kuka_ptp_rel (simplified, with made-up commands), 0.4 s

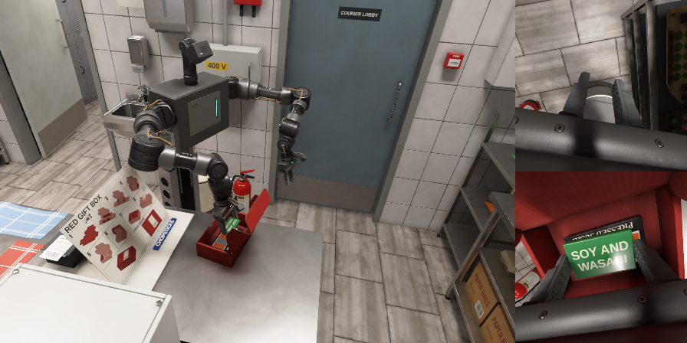R joints 105 44 -119 105 -60 4 -40, 539 -302 1004, 11 13 -99, 17 -98 -11, 79. L joints 89 28 -105 106 -71 -17 -11, 527 180 941, 21 -3 -98, 2 -100 4, 30. Torso joints 816. Base. Camera 1173 -1038 1930, -47 68 -57, 81 59 4

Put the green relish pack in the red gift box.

R: PTP_REL {A1 -0.82, A2 -3.85, A3 -0.74, A4 -1.16, A5 -1.79, A6 -1.42, A7 -0.12}
R: GRIP(76.7)
L: PTP_REL {A1 -0.10, A2 0.08, A3 -0.01, A4 -0.36, A5 0.19, A6 0.12, A7 -0.45}
